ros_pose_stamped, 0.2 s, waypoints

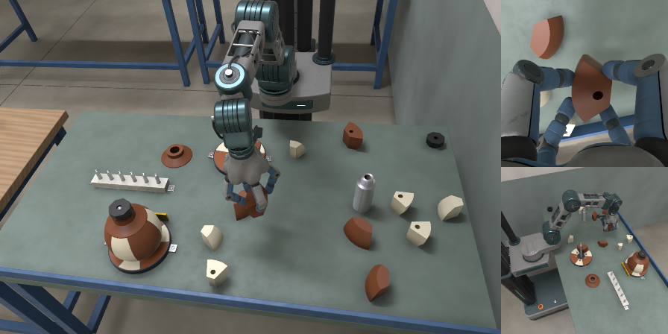R 663 8 999, 3 8 -100, 83 55 7, 50, tips 0 -28 156, 43 0 157, 0 41 157, -27 0 156. Base. Camera 1253 166 1785, -65 -17 -74, -16 98 -9
pose: {position: {x: 0.6631, y: 0.0076, z: 0.9986}, orientation: {x: -0.473, y: -0.880, z: -0.042, w: 0.008}}
gripper: {position: 0.0502}
thumb: {thumb_x: 0.0000, thumb_y: -0.0284, thumb_z: 0.1558}
index: {index_x: 0.0426, index_y: 0.0000, index_z: 0.1568}
middle: {middle_x: 0.0000, middle_y: 0.0408, middle_z: 0.1567}
ring: {ring_x: -0.0267, ring_y: 0.0000, ring_z: 0.1563}
base: {forward: 0.0000, left: 0.0000, turn_left: 0.000}

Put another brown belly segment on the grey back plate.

pose: {position: {x: 0.5938, y: -0.0646, z: 1.0086}, orientation: {x: -0.338, y: -0.940, z: -0.038, w: 0.020}}
gripper: {position: 0.0356}
thumb: {thumb_x: 0.0000, thumb_y: -0.0171, thumb_z: 0.1518}
index: {index_x: 0.0199, index_y: 0.0000, index_z: 0.1500}
middle: {middle_x: 0.0000, middle_y: 0.0186, middle_z: 0.1499}
ring: {ring_x: -0.0060, ring_y: 0.0000, ring_z: 0.1468}
base: {forward: 0.0004, left: 0.0000, turn_left: 0.000}
